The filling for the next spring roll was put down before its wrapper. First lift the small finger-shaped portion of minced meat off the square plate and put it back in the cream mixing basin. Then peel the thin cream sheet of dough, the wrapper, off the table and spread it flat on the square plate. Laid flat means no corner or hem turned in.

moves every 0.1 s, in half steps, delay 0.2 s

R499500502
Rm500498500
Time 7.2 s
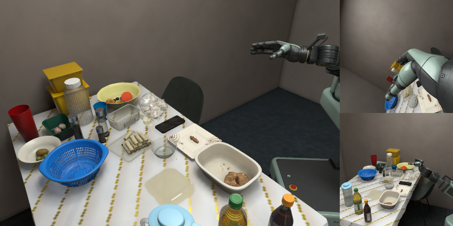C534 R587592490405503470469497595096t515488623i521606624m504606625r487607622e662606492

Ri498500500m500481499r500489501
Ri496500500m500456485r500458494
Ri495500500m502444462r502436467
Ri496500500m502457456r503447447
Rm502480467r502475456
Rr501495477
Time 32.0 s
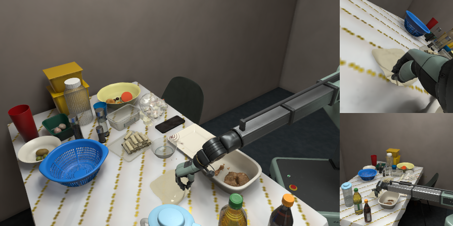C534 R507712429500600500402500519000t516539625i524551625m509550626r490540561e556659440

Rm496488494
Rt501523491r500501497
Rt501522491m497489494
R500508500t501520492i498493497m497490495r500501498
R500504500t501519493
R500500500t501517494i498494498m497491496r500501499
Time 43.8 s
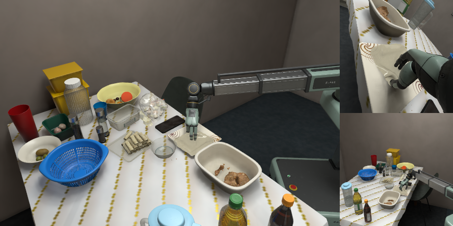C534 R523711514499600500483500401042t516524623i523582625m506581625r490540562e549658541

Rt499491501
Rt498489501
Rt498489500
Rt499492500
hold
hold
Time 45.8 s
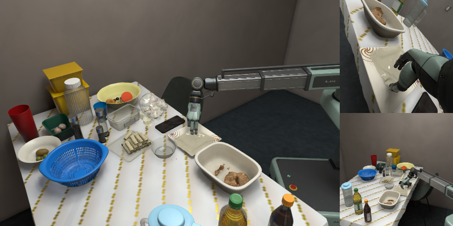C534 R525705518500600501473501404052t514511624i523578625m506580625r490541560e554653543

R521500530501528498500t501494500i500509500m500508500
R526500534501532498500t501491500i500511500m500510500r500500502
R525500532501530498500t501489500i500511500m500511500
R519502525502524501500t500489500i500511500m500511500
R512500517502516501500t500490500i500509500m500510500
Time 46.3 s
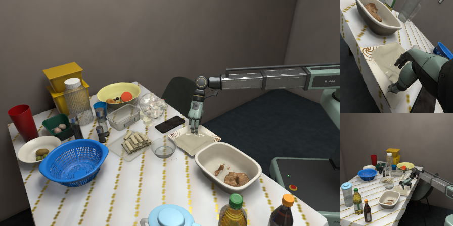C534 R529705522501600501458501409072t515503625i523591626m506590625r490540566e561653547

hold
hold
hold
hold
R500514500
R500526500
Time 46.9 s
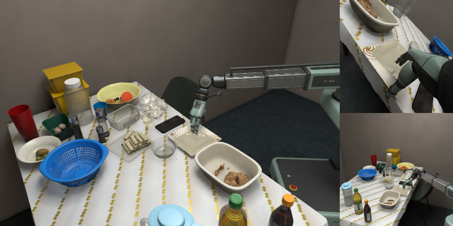C534 R530705524501600502451502413092t515493625i524600626m506600625r490540566e565653547

R500534500
R500530500
hold
R499508502
hold
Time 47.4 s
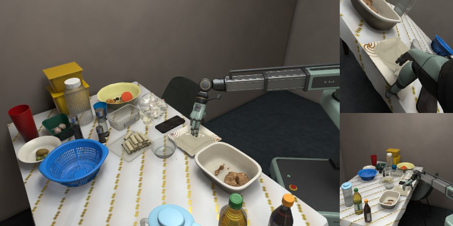C534 R530710524501600502452502413092t515493625i524600626m506600625r490540566e565657547

hold
Rt501500499i498499500m498491500
hold
Rt501502500i498499500
Rt501508500i499498500m499493500
Rt501510501m500493501
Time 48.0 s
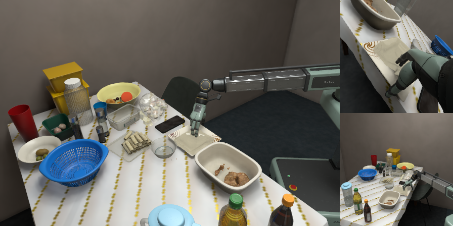C534 R530710524500600501452501413088t516494624i522599626m505594625r490540566e565657548

Rt501509500i500498500
Ri500497500
hold
Rt500503500i500497500
Rt500504500i500497500
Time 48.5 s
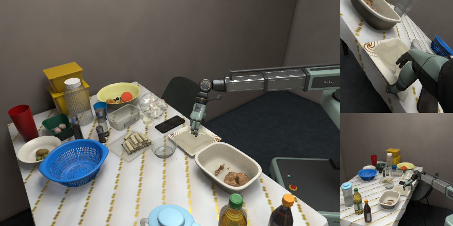C534 R530710524500600501452501413073t517504624i521594626m504589625r490540566e565657548

Rt500506500i500497500
Rt500506500i500497500
Rt499506500i500497500
Rt499506500i500497500
hold
Rt498505500i500498499
Rt498501500i501499499m501499500
R501500503t498494500i503504500m502504500
R502494505t498493500m503506500
R504480506t498493500
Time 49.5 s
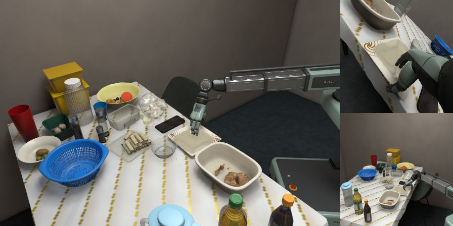C534 R530710525500600501451501413068t516505624i522589625m505588625r490540566e565657548

R504460506t500498500m502505500
R514438509t500501500m499500500
R528420511501500498500
R544410514504500497500m499498500
R556408517504500495500
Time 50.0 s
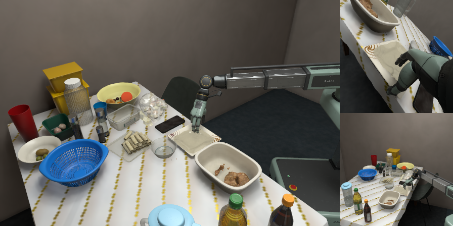C534 R532702526501600502451502413078t515500624i524593626m506594625r490540566e567650549

R558418518
R552432516504500497500
R539452511504500497500
hold
hold
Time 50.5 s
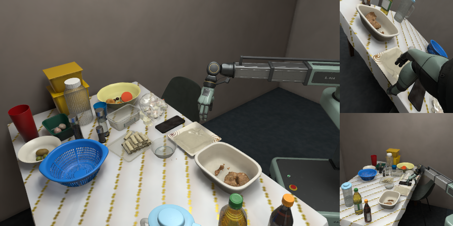C534 R543687529503600504451505413077t515501624i524593626m506593625r490540566e576636550

hold
hold
hold
hold
hold
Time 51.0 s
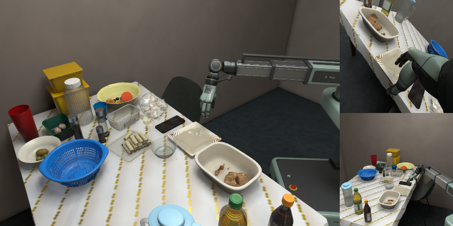C534 R544686529503600505451506413077t515501624i524593626m506593625r490540566e577635550

hold
hold
hold
hold
hold
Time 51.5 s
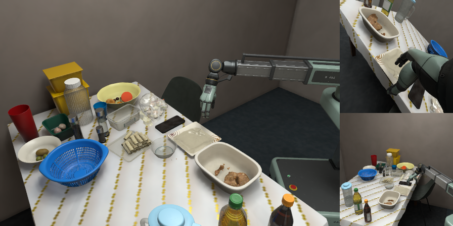C534 R544686529503600505451506413077t515501624i524593626m506593625r490540566e577635550

done
